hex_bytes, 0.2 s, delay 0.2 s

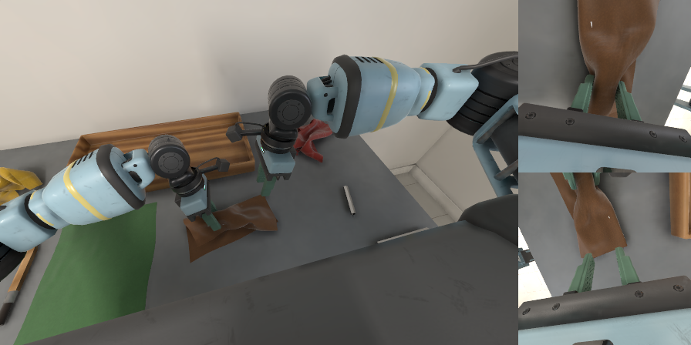R 11 388 270, -19 97 -13, -24 8 97, 34. L -114 473 219, 30 93 -21, 22 -28 -93, 33. Base. Head -14 52. Camera 500, 0 78 62, 100 0 0

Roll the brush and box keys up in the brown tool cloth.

800800800800800800B168048037F78008008007DA800800800800800
